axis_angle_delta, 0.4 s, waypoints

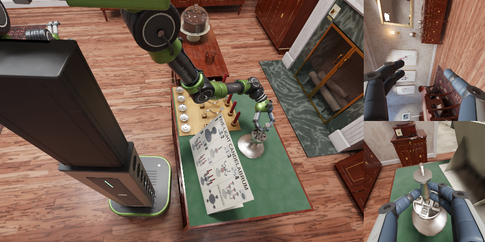R 122 -742 988, -85 -4 -52, -4 100 -1, 15, tips 0 -16 145, 12 16 146, -12 16 146. L 502 325 1233, 95 24 -18, -17 -4 -98, 80, tips 0 49 146, 12 -48 147, -12 -48 147. Base. Camera -368 -304 1817, 53 -1 -85, 2 -100 2

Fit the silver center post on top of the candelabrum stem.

right position: 0.0 0.1 -0.4; rotation: -0.55 -0.81 -0.18 0.1; gripper: 0.1; thumb: 0.0 1.6 -0.7; index: 0.0 -1.4 -0.5; middle: 0.0 -1.3 -0.5
left position: 0.0 0.0 0.0; rotation: -0.99 -0.11 0.04 0.1; gripper: 8.0; thumb: 0.0 0.0 0.0; index: 0.0 0.0 0.0; middle: 0.0 0.0 0.0
base: 0.0 0.0 0.0
